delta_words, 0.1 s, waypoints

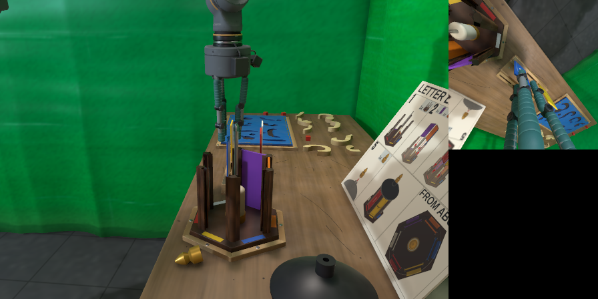R 7 239 780, 0 100 3, -99 0 10, 32. Base. Camera 383, 0 34 94, 100 0 0

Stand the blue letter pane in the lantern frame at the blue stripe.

R left 1 down 19 away 2 tipaway 0 B500500500
